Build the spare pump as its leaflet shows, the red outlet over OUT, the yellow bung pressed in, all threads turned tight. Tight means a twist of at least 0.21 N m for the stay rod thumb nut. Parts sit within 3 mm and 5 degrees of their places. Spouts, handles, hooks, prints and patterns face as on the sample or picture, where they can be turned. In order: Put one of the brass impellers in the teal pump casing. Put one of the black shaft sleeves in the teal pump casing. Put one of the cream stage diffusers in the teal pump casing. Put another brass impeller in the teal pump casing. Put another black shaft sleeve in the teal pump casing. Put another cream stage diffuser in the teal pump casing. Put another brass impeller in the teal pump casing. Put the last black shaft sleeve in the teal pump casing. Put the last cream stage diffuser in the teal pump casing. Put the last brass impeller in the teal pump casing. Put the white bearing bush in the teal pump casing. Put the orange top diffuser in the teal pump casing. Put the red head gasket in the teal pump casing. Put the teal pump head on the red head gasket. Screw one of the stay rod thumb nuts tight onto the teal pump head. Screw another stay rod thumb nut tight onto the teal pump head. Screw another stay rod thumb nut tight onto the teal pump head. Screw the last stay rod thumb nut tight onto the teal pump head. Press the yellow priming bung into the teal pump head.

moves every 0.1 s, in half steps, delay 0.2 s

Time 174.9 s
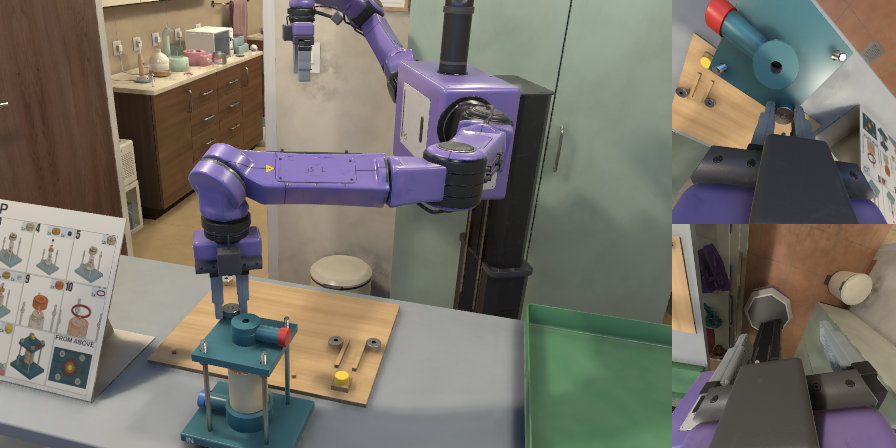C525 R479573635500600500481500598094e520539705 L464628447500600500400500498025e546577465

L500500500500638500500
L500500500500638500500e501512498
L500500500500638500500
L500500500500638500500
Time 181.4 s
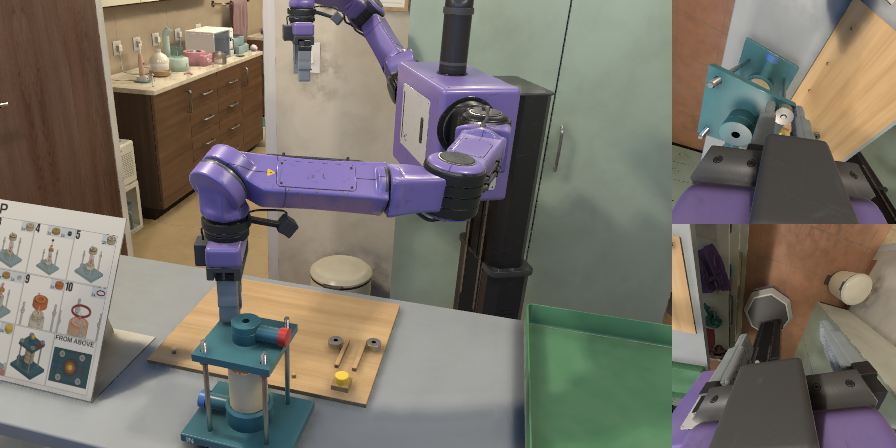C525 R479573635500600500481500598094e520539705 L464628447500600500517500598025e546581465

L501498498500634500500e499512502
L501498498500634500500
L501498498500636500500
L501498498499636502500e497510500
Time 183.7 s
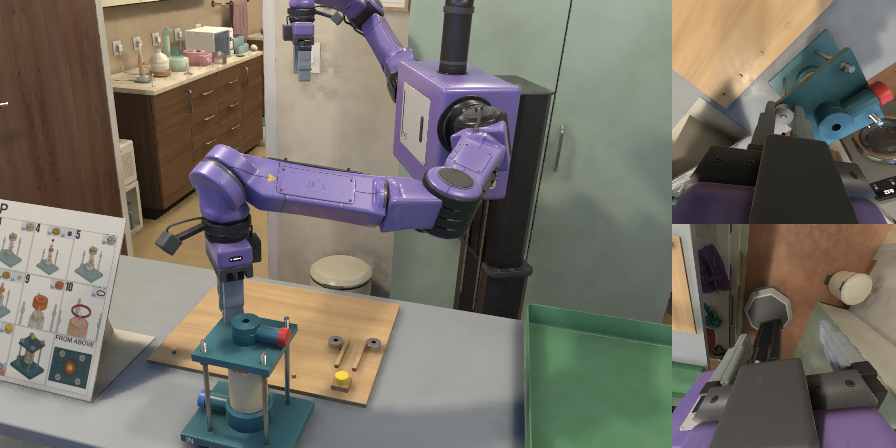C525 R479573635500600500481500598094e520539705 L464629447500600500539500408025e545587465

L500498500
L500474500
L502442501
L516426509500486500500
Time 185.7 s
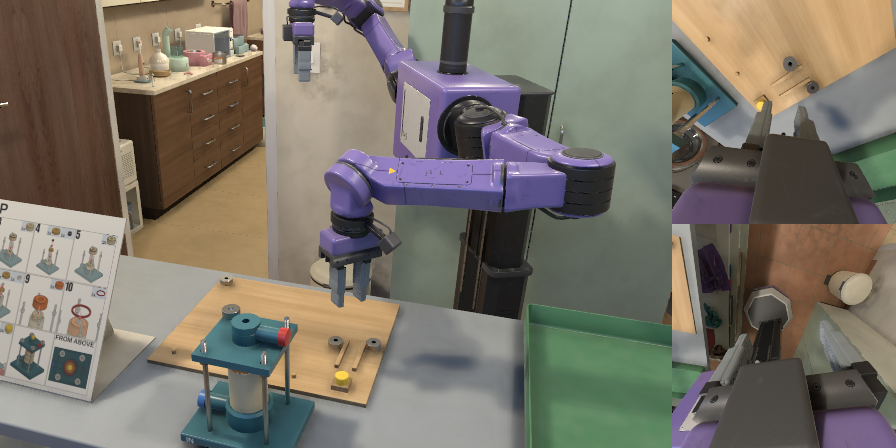C525 R479573635500600500481500598094e520539705 L513640476500600499578501563033e595576464

L552578530502412501500
L533580519500418500500
L516576509500428500500
L505554504500452500500
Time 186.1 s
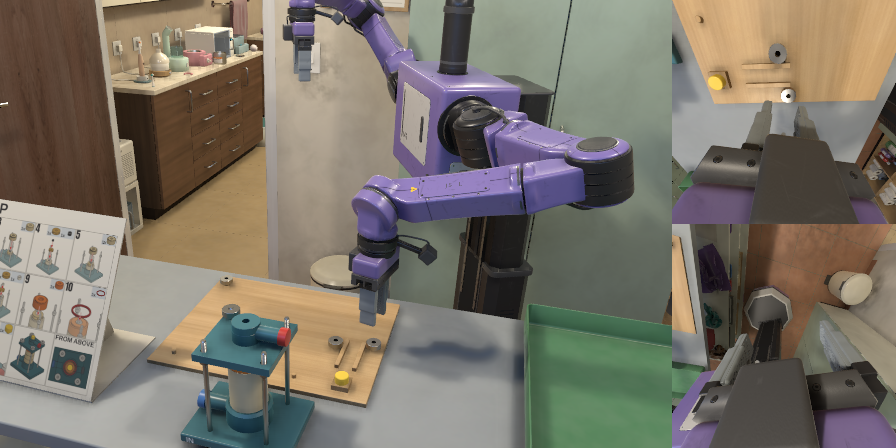C525 R479573635500600500481500598094e520539705 L522654482500600500534500594033e601573466

L500528500500476500500
hold
hold
hold
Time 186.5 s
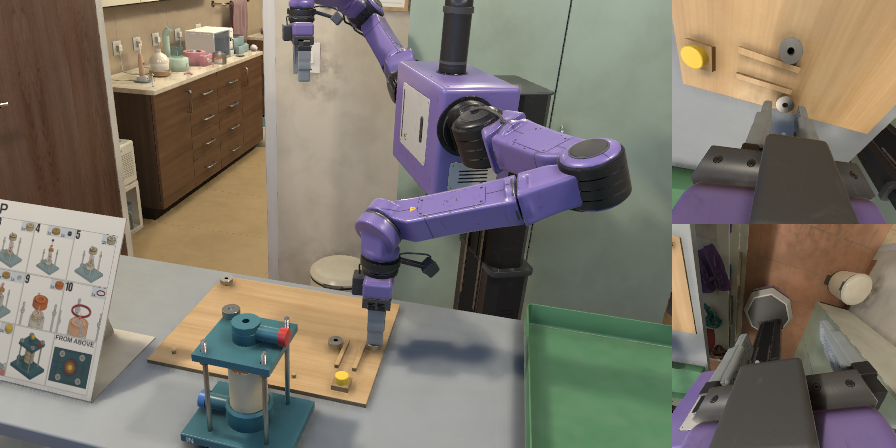C525 R479573635500600500481500598094e520539705 L523661482500600500513500599033e599574465

L499516502500500500505
L499530502
L499538502
L500534500
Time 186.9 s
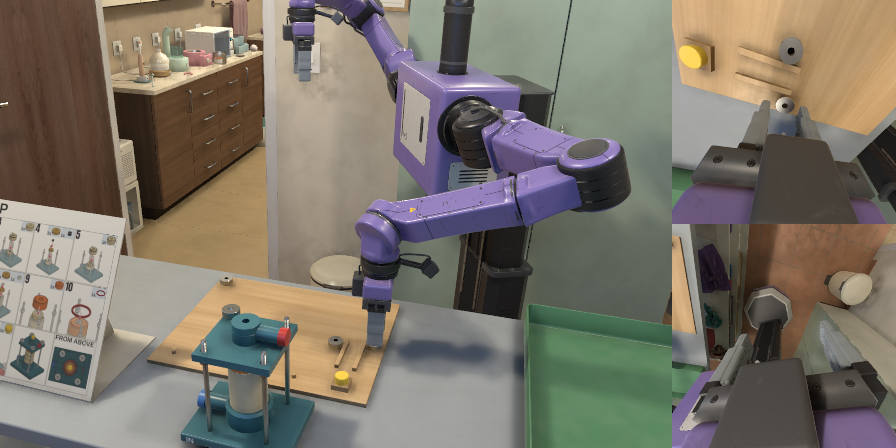C525 R479573635500600500481500598094e520539705 L523663482500600500513500599038e598575465

L502522501
hold
L500502500
hold
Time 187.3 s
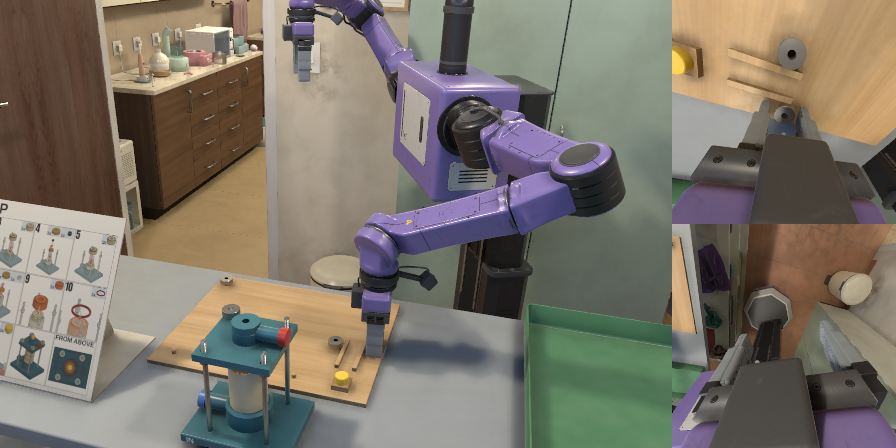C525 R479573635500600500481500598094e520539705 L523667482500600500513500599038e596576464

hold
L500500500500500500481
hold
hold
hold
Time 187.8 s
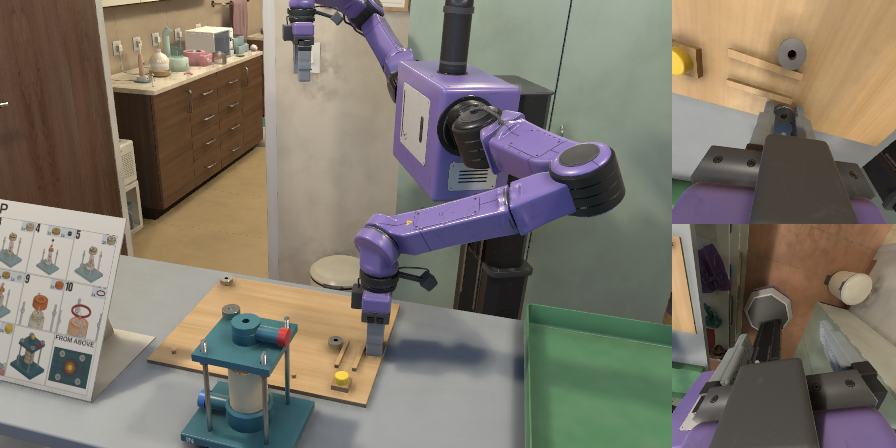C525 R479573635500600500481500598094e520539705 L523668482500600500513500599026e596576464

L500482500
L500450500500500500490
L496418495502494501500
L489398485500482500500
L478398469500462500500
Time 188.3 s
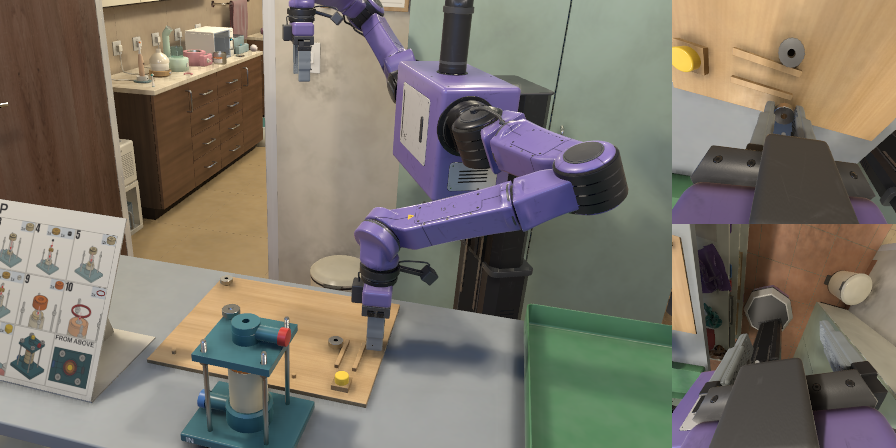C525 R479573635500600500481500598094e520539705 L523660482500600500512500599026e599574465

L465406453500436500500
L456416438501418498500
L450422429501408498500
L448426428500406500500
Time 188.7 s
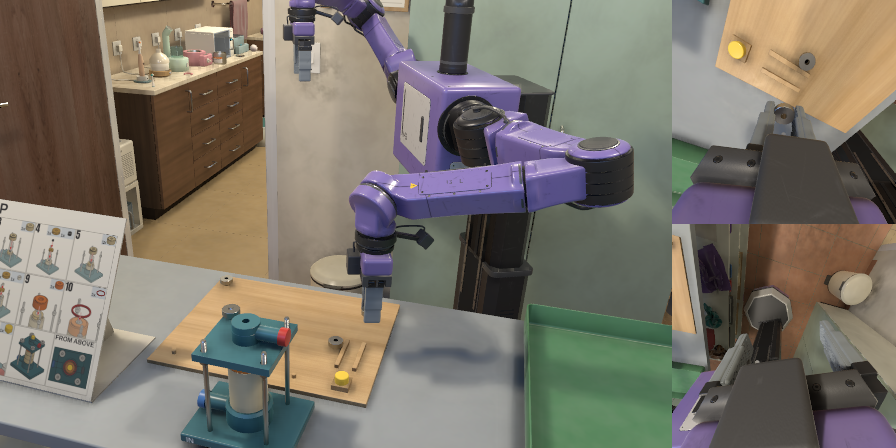C525 R479573635500600500481500598094e520539705 L518643475500600500479500598026e600574466

L448426428499406502500
L450424429499406502500
L450424429500406500500
L448428428500406500500
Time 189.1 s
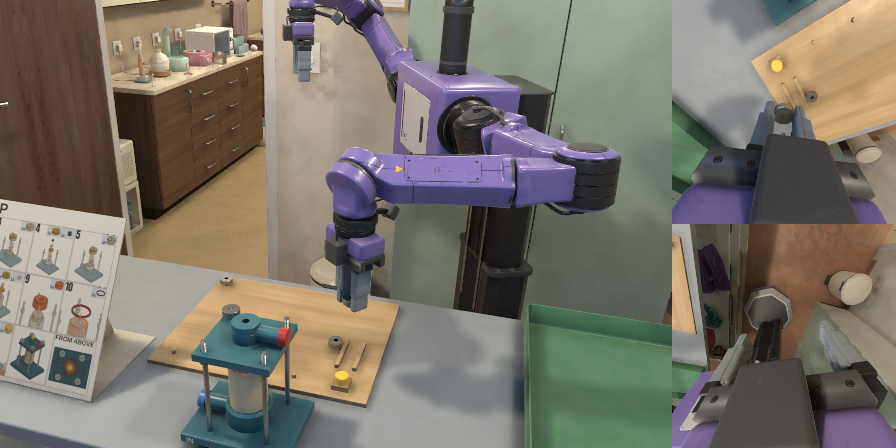C525 R479573635500600500481500598094e520539706 L509630462500600500429500570026e593575463

L447434427500406500500
L444446423499404502500
L441462418499404502500
L439480414497406500500
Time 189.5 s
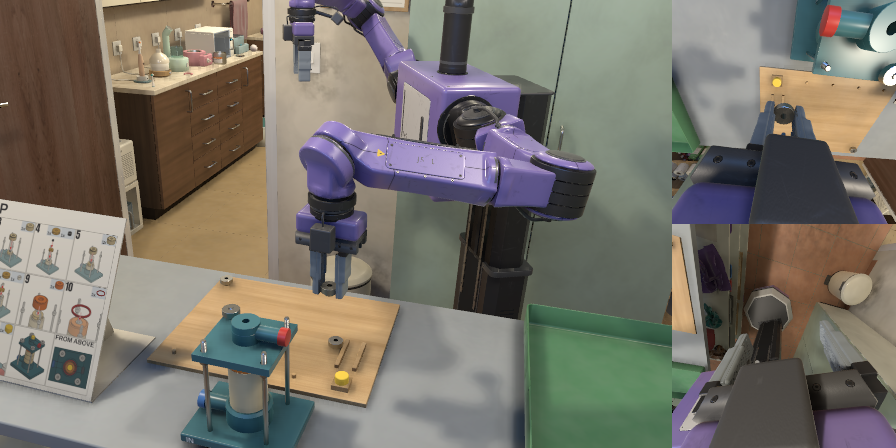C525 R479573635500600500481500598094e520539706 L499618449500600501402500520026e581578460

L435492409497406500500
L435502409497406500500
L437506410499406502500
L443512422497412500500
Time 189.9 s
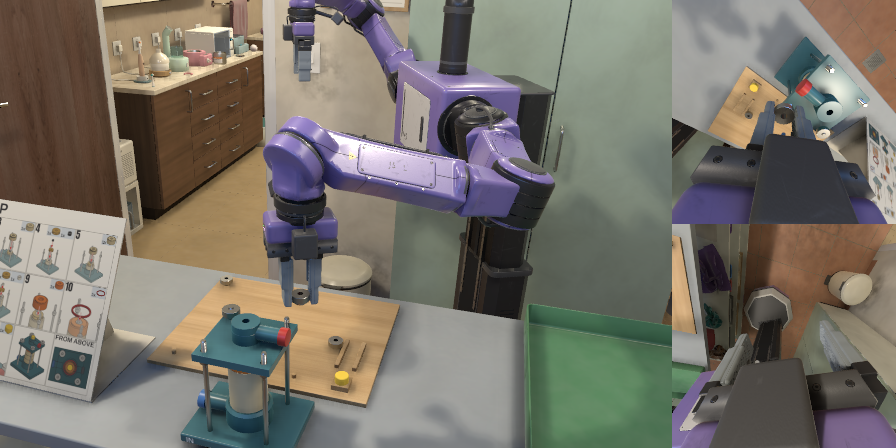C525 R479573635500600500481500598094e520539706 L488615433500600501407501463026e565581460

L456522438497422500500
L472522460497444500500
L486516478497468500500
hold
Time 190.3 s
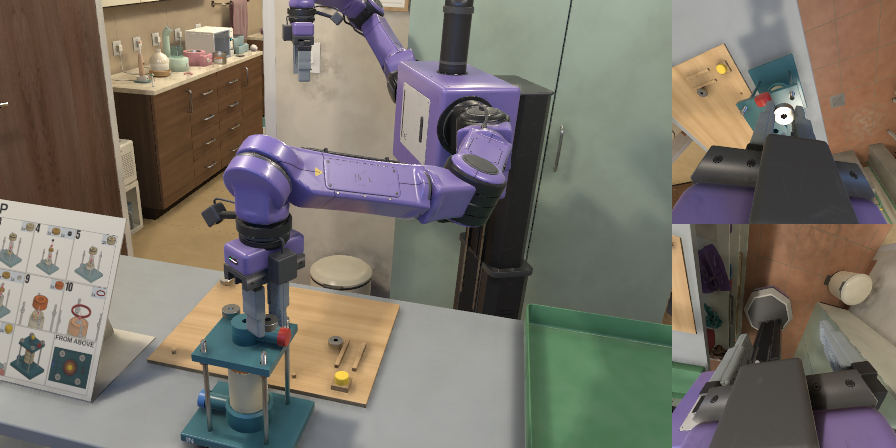C525 R479573635500600500481500598094e520539706 L480619421500600501435501424026e550581463

hold
hold
hold
L502512501
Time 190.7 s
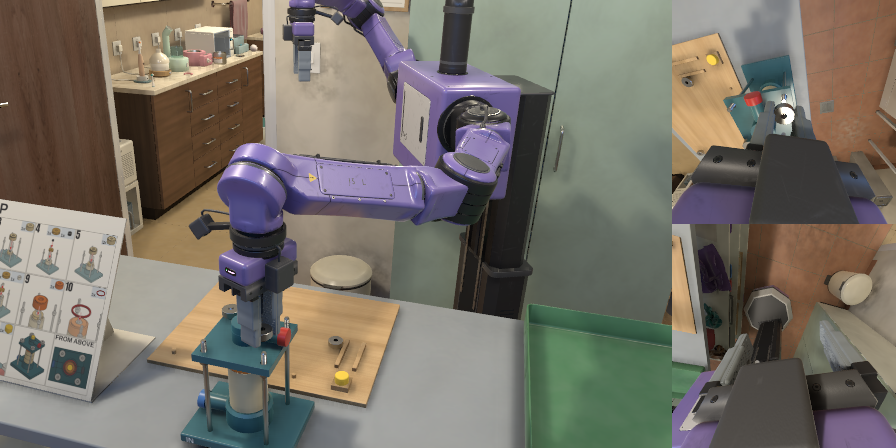C525 R479573635500600500481500598094e520539705 L479619420500600500439500420026e549581464

L502522501
L502528501
L500524500
L500520500
L500516500
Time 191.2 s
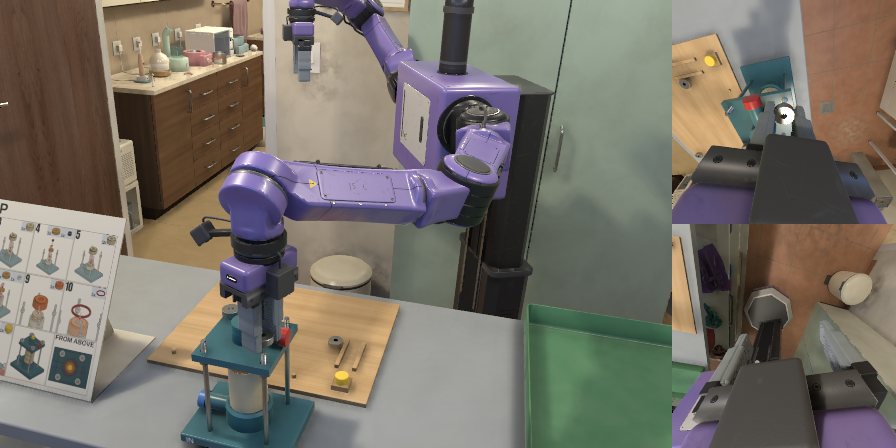C525 R479573635500600500481500598094e520539705 L479623420500600500439500420026e550582463

L499514502
L500514500
L500514500
L500512500500508500500
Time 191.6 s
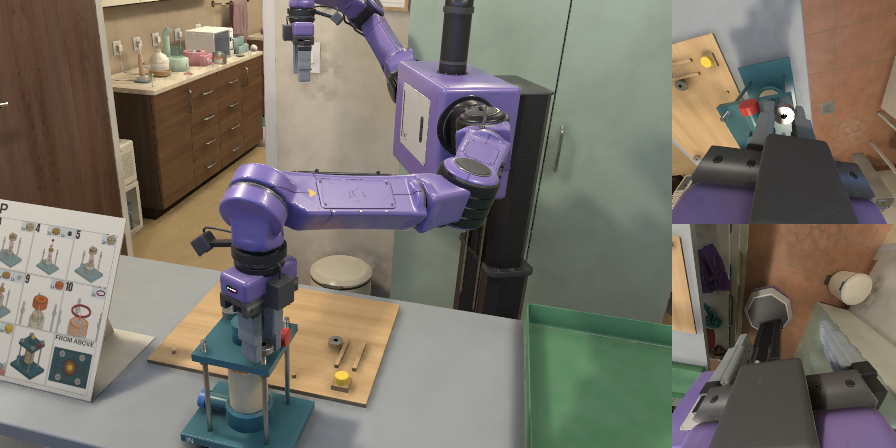C525 R479573635500600500481500598094e520539705 L479626420500600500439500420026e551582463

L502506501500548500500
L500502503500592500500e502510501
L503500502499624502500
L503500502499634502500
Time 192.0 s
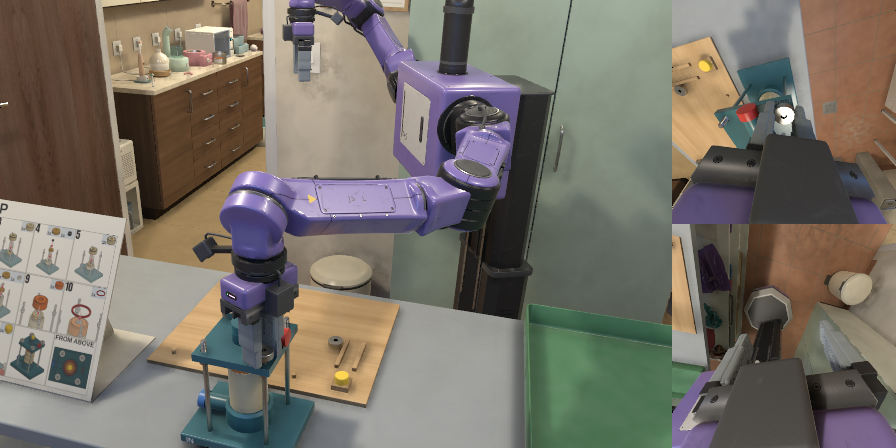C525 R479573635500600500481500598094e520539705 L479628420500600500427500431026e551583463

L503500502500636500500e504510501
L504500501500638500500
L504500501500638500500
L503500500500638500500
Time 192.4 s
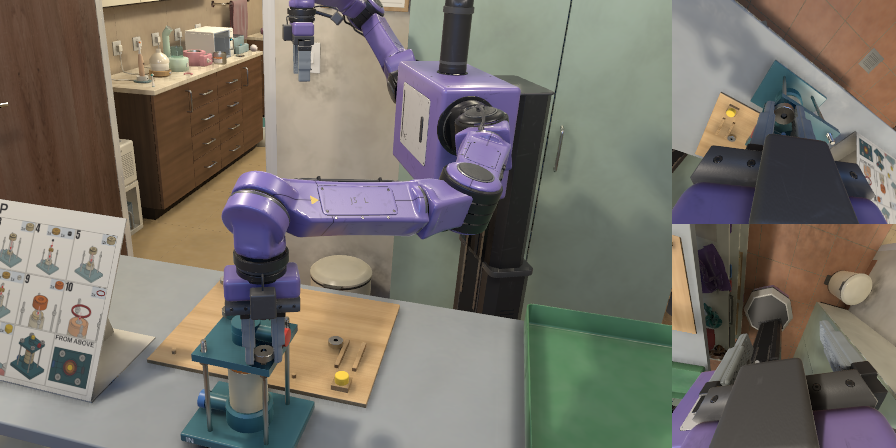C525 R479573635500600500481500598094e520539705 L480628420500600500400500505026e552585463

L504500498500638500500
L504500498500638500500
L502500497500638500500
L502500497500638500500
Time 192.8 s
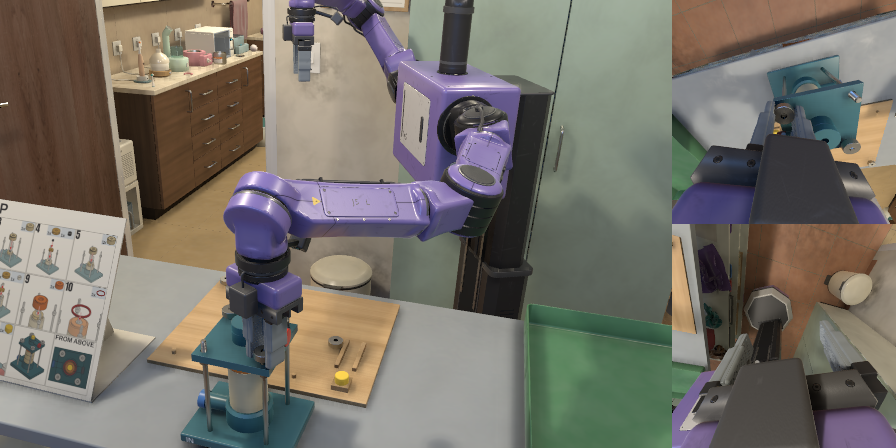C525 R479573635500600500481500598094e520539705 L480628420500600500438500578026e552585463

L501500496500638500500
L501500496500638500500
L500500497500638500500
L498500496500636500500
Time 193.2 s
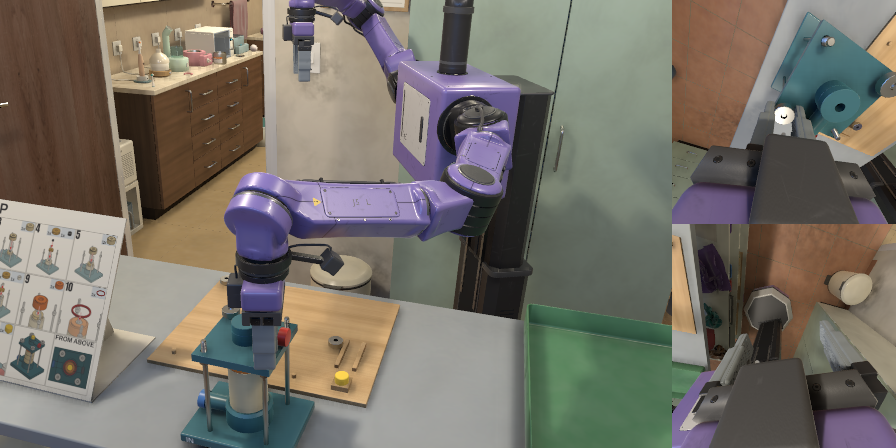C525 R479573635500600500481500598094e520539706 L481628419500600500518500598026e551585463

L498500496500636500500
L498500496499638502500
L497500498499638502500e494506501
L497500498499638502500
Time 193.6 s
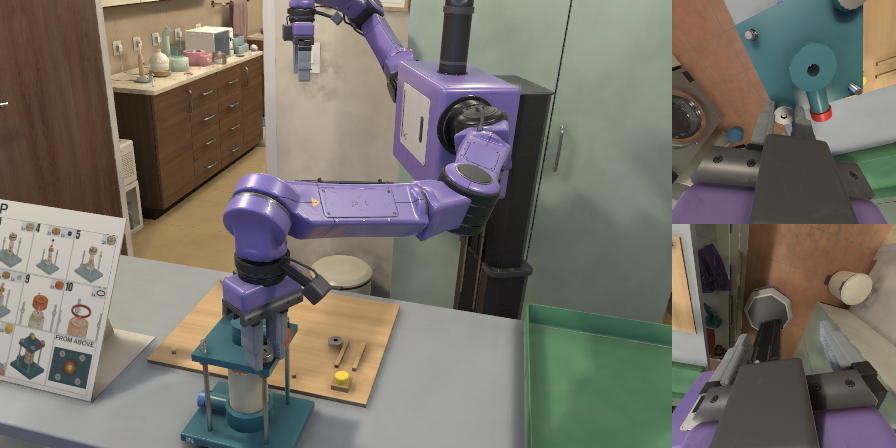C525 R479573635500600500481500598094e520539705 L480628419500600500585500553026e551585463

L496500499499638502500
L496500499499638502500
L497500500499638502500
L497500500500638500500
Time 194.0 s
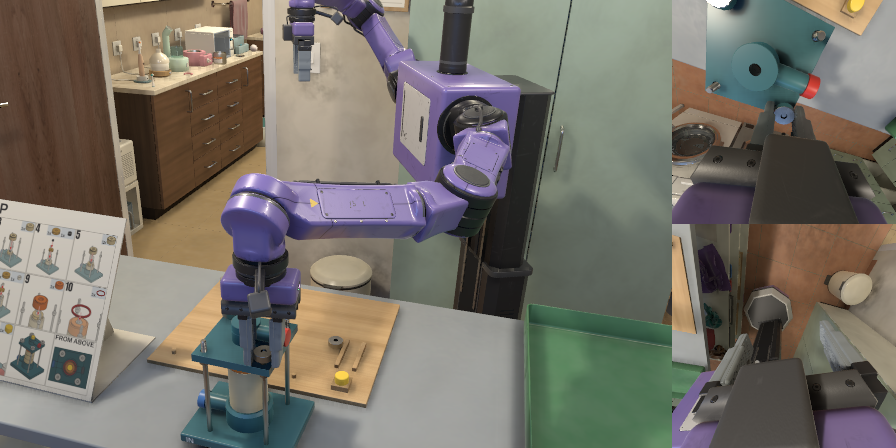C525 R479573635500600500481500598094e520539706 L480628419500600500596500471026e549585464

L496500502500638500500
L498500503500630500500
L499500502499590502500
L499500502500546500500
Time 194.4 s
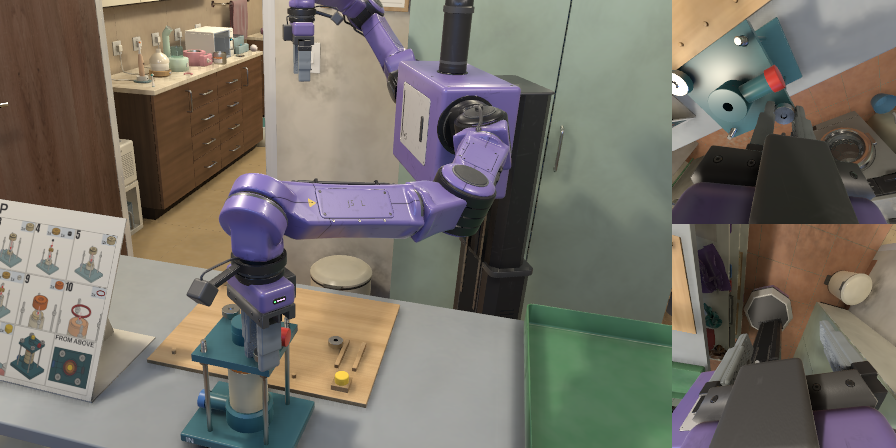C525 R479573635500600500481500598094e520539706 L479628419500600500542500409026e549585464

hold
hold
hold
hold
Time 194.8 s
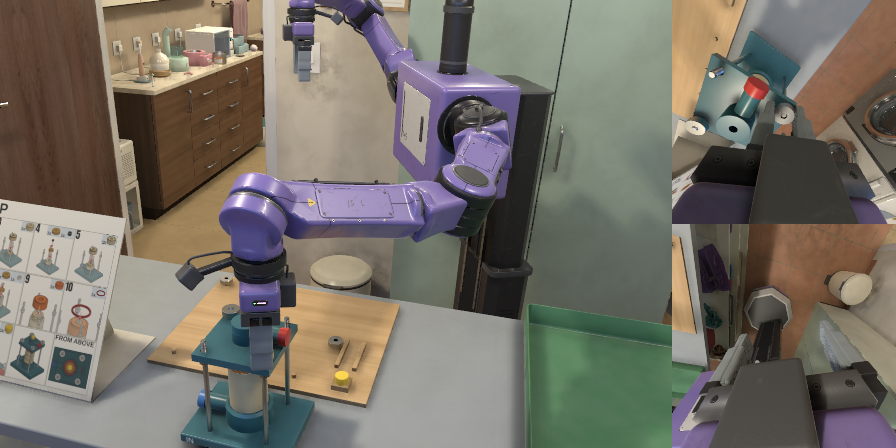C525 R479573635500600500481500598094e519539706 L479628420500600500513500401026e549585464

hold
hold
L497500500
hold
hold
L497500500500500500510
L497500500500500500506
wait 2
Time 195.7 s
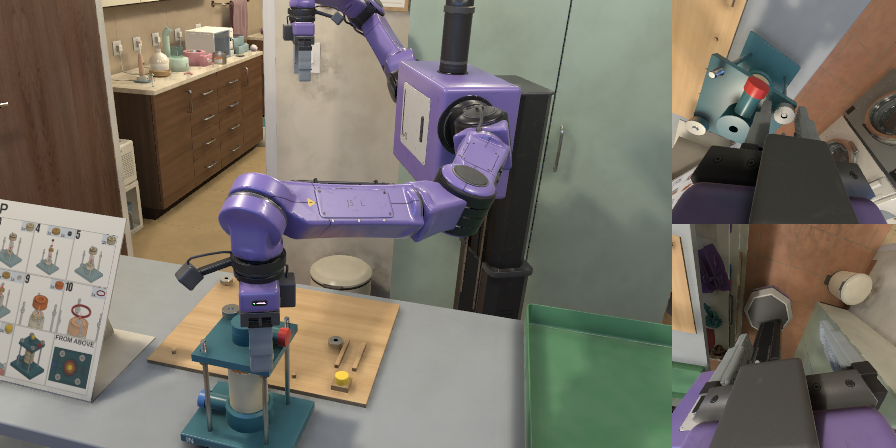C525 R479573635500600500481500598094e520539706 L479628420500600500513500401032e549585464

L502498501499494502500
L504496501499456502500
L507494500500412500500
L507494500500380500500
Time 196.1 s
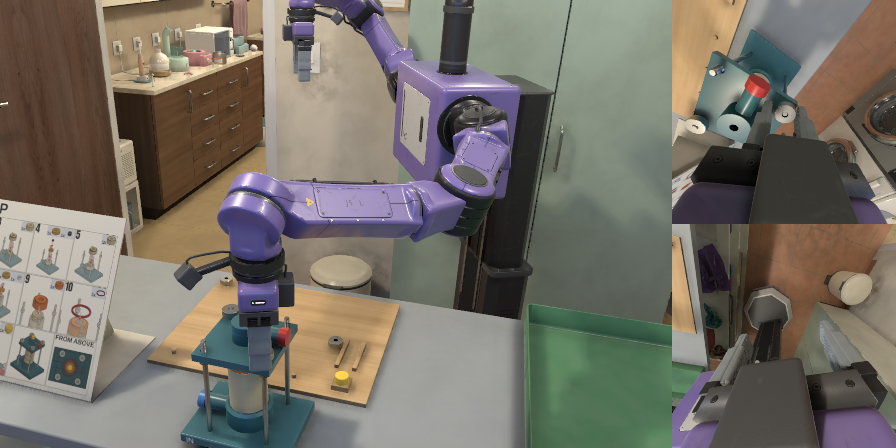C525 R479573635500600500481500598094e520539706 L479628420500600500521500402032e550585464

L504498501500370500500e504498498
L502500501500368500500
L500500500502368501500
L500500500502366501500
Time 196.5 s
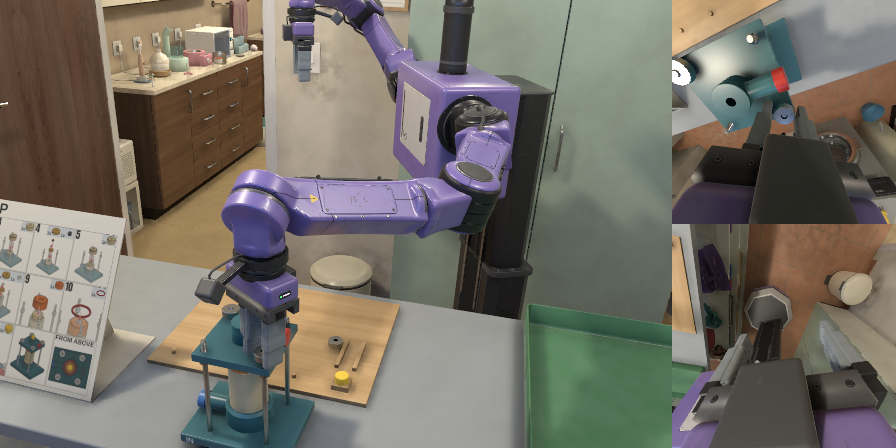C525 R479573635500600500481500598094e520539706 L480628420500600500582500443032e551584463

L500500500500366500500
L502500501501366498500e499498502
L500498500500368500500
L500500500500368500500
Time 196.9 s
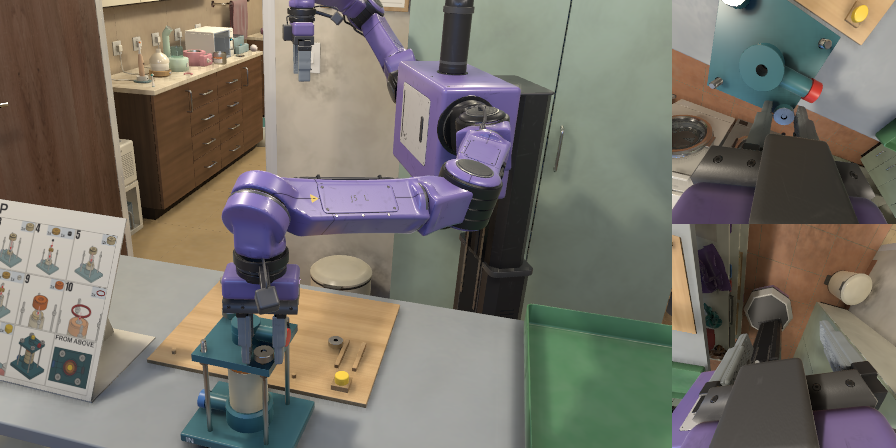C525 R479573635500600500481500598094e520539705 L480628420500600500598500521032e551582463

L500500500500368500500
L500500500502368501500
L502500501502368501500e500496500
L500498500500366500500
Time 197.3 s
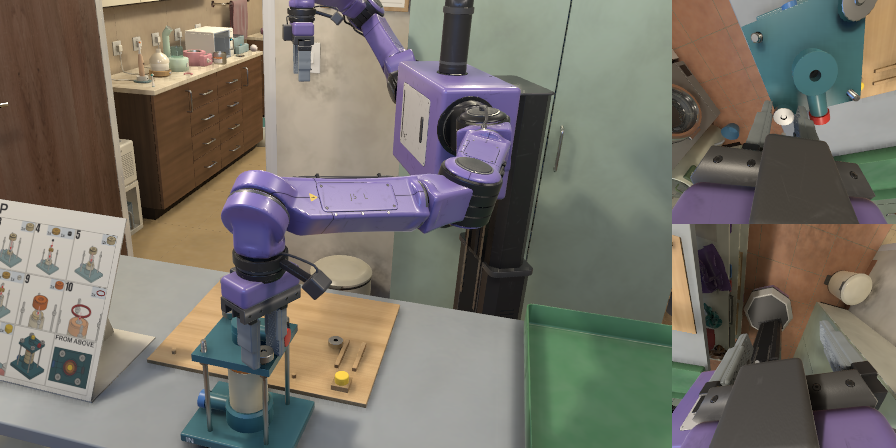C525 R479573635500600500481500598094e520539705 L480628420500600500552500586032e551581463

L500498500500366500500
L499498502500366500500
L500500500502368501500e501496498
L500500500502368501500
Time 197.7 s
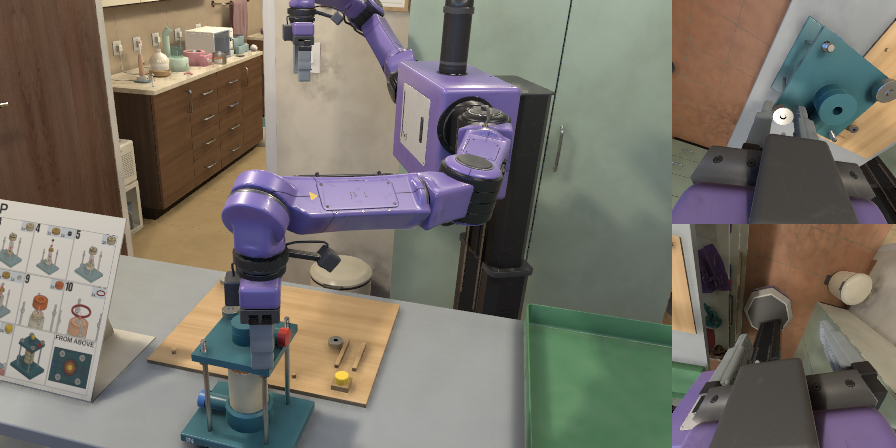C525 R479573635500600500481500598094e520539705 L480628420500600500473500596032e552580463

L500500500500368500500
L500500500500368500500
L499500502500368500500e498496499
L502500501502368501500
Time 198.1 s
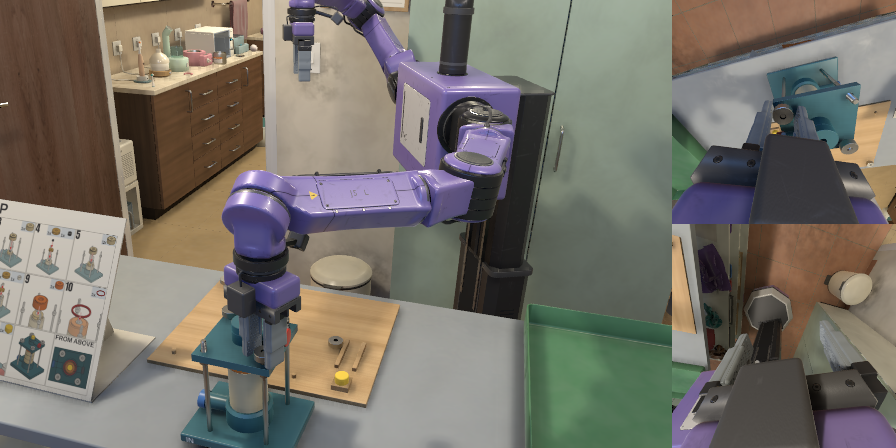C525 R479573635500600500481500598094e520539705 L480628420500600500411500546032e552579463

L502500501502366501500
L502500501500366500500e501496498
L500498500500374500500
L500500500500412500500
